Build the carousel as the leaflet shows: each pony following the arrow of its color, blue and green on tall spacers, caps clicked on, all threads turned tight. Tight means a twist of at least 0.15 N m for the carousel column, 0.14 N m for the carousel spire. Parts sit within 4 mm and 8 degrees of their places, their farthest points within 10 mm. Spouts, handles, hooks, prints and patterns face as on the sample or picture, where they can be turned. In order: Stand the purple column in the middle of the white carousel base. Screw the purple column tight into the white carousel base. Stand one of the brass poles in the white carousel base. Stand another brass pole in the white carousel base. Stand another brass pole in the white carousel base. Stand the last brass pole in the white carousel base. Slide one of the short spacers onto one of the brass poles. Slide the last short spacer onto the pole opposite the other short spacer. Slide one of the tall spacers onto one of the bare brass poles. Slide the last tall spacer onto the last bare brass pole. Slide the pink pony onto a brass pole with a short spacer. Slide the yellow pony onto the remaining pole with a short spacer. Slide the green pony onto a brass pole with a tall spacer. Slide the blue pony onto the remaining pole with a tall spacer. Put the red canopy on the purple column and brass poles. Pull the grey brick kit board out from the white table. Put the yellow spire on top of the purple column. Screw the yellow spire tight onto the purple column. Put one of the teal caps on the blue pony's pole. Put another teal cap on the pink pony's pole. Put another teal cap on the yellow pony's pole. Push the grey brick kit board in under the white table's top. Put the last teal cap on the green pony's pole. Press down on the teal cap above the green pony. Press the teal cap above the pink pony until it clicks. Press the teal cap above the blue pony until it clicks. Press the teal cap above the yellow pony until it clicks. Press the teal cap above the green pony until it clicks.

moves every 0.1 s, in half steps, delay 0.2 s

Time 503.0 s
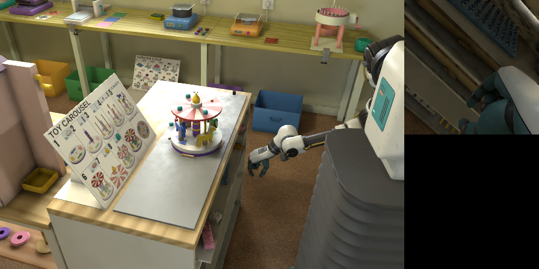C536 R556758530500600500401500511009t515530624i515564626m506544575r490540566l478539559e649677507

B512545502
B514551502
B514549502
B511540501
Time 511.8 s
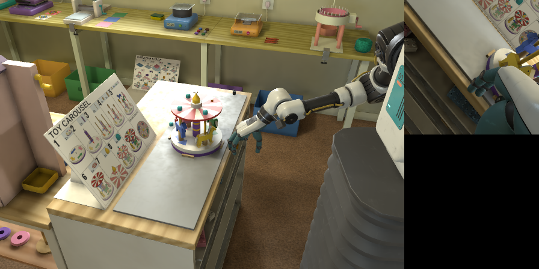C536 R536703507499600500401499487062t515507624i524583626m506586625r490540566l478539559e638636510

R458412516498460501500t500510500i500488500m500488500
R458414516498462501500t500509500i500495500m500489500
R459414518498462501500t500504500i500496500m500495500
R459414518500460500500t500503500m500496500
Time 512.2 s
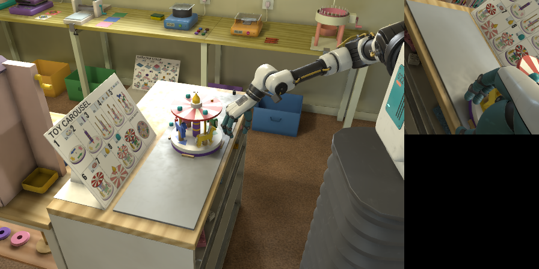C536 R527685511498600499409498459035t515520625i524570625m506572625r490540566l478539559e626613526

R459414518498460501500t500499500i500499500m500499500
R460414515498460501500t500505499i500497499m500496499r500500499l501500499
R461414514498460501500t500503500i500499500m500499500r500500501l501500500
R461418514498462501500t500504499i500498499m500498499r500500499
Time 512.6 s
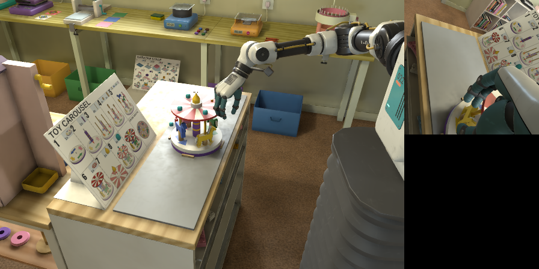C536 R519667515498600498424497435030t515523624i524568625m506568625r490540566l478539559e616612527

R463424513498464501500t500499500i500501500m500501500r500500501
R471438510500470500500t499500500
R480454506502478499500t500499501
R491474501
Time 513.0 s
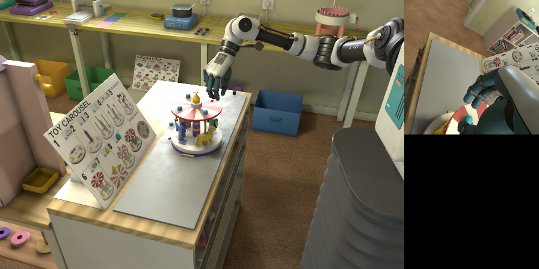C536 R511652518497600496443495418027t515525624i524568625m506567625r490540566l479539559e599621521

hold
R503496498500500500500
hold
hold
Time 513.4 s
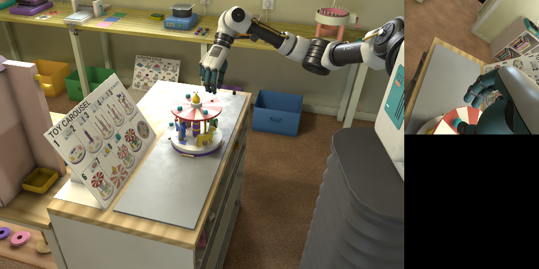C536 R510649519498600496447496415028t515525625i524568625m506568625r490540566l479539559e594622519

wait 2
R503498498
R506496498
hold
R503496498
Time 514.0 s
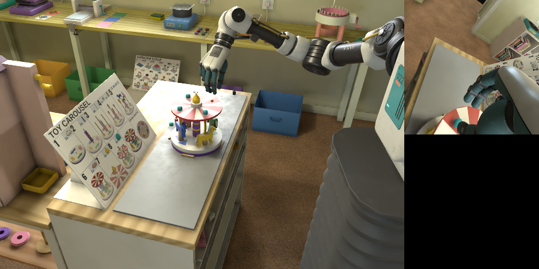C536 R510650519498600496447496415028t515525625i524568625m506568625r490540566l479539559e595622520

hold
hold
hold
R501496497 B499497502
B498493504
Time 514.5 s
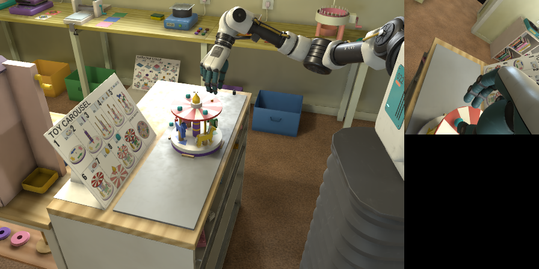C536 R511650519498600496447496415028t515525625i524568625m506568625r490540566l479539559e595622520

B497490507
B497487509
B496483511
B495479513
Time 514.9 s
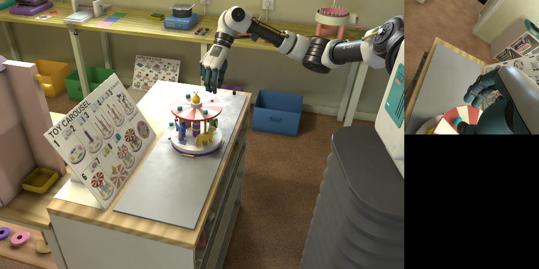C536 R510650521498600496448496414028t515525625i524568625m506568625r490540566l479539559e594622523

B494477516
B493474518
B493471520
B492468521
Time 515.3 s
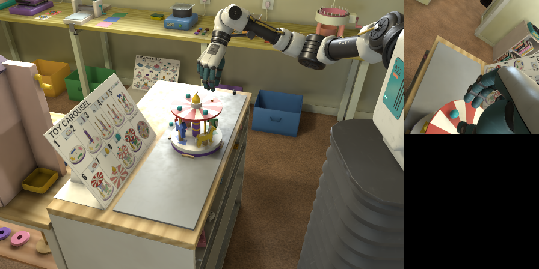C536 R507650525498600496452496412028t515525625i524568625m506568625r490540566l479539559e592622531

B492466523
B491464524
B491461526
B490460527
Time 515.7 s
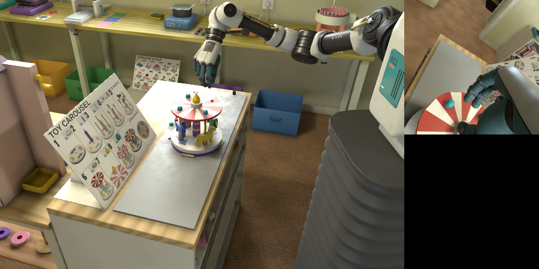C536 R504649532498600496458496409028t515525625i524568625m506568625r490540566l479539559e588622543

B490458528
B490456529
B490455529
B489455530
